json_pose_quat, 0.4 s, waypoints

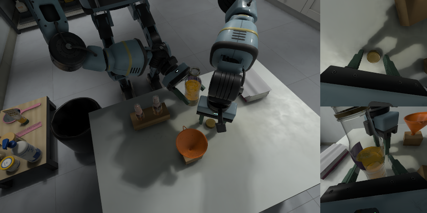R 516 130 54, 84 38 -38, 41 -91 0, 80. L 630 141 13, -2 1 -100, -65 -76 1, 58. Base. Camera 862 -95 565, -56 14 -82, 35 93 -8
{"right": {"position": [0.516, 0.130, 0.054], "rotation": [0.117, -0.811, -0.176, -0.545], "gripper": 0.080}, "left": {"position": [0.630, 0.141, 0.013], "rotation": [0.000, -0.939, 0.344, 0.008], "gripper": 0.058}, "base": [0.000, 0.000, 0.000]}

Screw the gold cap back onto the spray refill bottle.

{"right": {"gripper": 0.046}, "left": {"gripper": 0.032}}
